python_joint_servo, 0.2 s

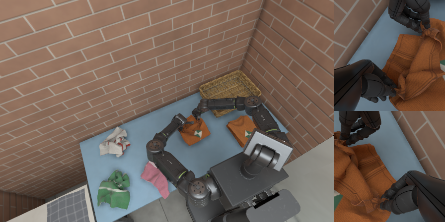R joints 77 25 -103 74 74 -54 31, 568 -90 62, -30 -15 -94, 85 41 -34, 0, tips 14 30 106, 19 44 106, 3 41 106, -10 38 102, -23 40 91. L joints 76 23 -103 81 65 -59 52, 543 59 62, -33 9 -94, -91 25 34, 0, tips 11 -36 105, 18 -45 106, 4 -45 106, -11 -38 102, -23 -39 92. Torso joints 778. Base. Camera -13 329 1328, 50 -16 -85, -41 -91 -7
right.servo_j([1.345, 0.428, -1.803, 1.295, 1.284, -0.939, 0.545])
right.gripper.move(0.000)
right.move_thumb(0.014, 0.030, 0.106)
right.move_index(0.019, 0.044, 0.106)
right.move_middle(0.003, 0.041, 0.106)
right.move_ring(-0.010, 0.038, 0.102)
right.move_little(-0.023, 0.040, 0.091)
left.servo_j([1.331, 0.400, -1.793, 1.405, 1.142, -1.028, 0.901])
left.gripper.move(0.000)
left.move_thumb(0.011, -0.036, 0.105)
left.move_index(0.018, -0.045, 0.106)
left.move_middle(0.004, -0.045, 0.106)
left.move_ring(-0.011, -0.038, 0.102)
left.move_little(-0.023, -0.039, 0.092)
torso.move(0.778)
base.move(0.000, 0.000, 0.000)

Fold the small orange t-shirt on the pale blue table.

right.servo_j([1.416, 0.536, -1.822, 1.558, 1.206, -0.960, 0.683])
right.move_thumb(0.016, 0.057, 0.094)
right.move_index(0.016, 0.027, 0.099)
right.move_middle(0.004, 0.034, 0.102)
left.servo_j([1.399, 0.468, -1.812, 1.628, 1.082, -1.062, 1.009])
left.move_thumb(0.015, -0.062, 0.094)
left.move_index(0.016, -0.026, 0.098)
left.move_middle(0.004, -0.037, 0.102)
left.move_little(-0.023, -0.040, 0.092)
